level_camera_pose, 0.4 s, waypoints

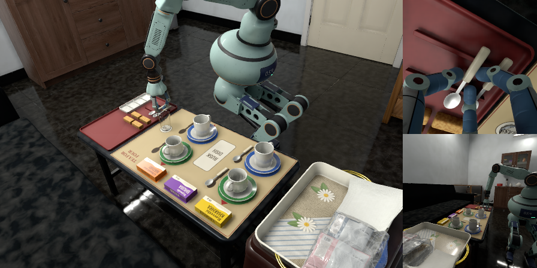R -266 788 1235, -1 100 0, 70 1 -72, 19, tips 0 -18 146, 15 9 147, -15 9 146. Base. Camera 1240, -5 62 79, 100 8 0
R433697559499600500570501428019t500500500i500500500m500500500 B500500500

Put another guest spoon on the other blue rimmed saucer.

R433697559499600500570501428011t500504500i496498500m504498500
